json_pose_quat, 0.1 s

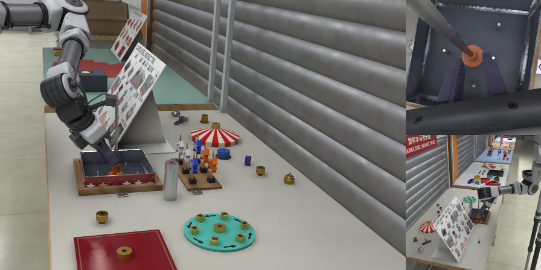R 616 -80 58, 53 20 -82, 36 -93 0, 25. Base. Camera 483 -1223 509, 29 90 -31, 96 -29 7
{"arm": {"position": [0.616, -0.080, 0.058], "rotation": [0.053, -0.938, -0.177, -0.292], "gripper": 0.025}, "base": [0.000, 0.000, 0.000]}

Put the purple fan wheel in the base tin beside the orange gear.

{"arm": {"position": [0.615, -0.111, 0.086], "rotation": [0.056, -0.935, -0.201, -0.286], "gripper": 0.035}}
